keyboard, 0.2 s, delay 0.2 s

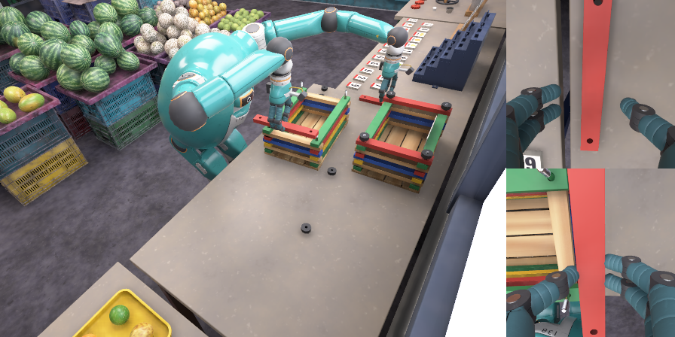R 32 597 815, -1 100 -1, -52 -1 -86, 22, tips 0 -19 144, 12 20 146, -12 20 146. L 476 733 1145, 1 100 1, -59 2 -81, 61, tips 0 40 145, 12 -38 147, -12 -39 147. Base. Camera 1585, -7 69 72, 99 10 0

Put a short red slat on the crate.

R> w1 x15
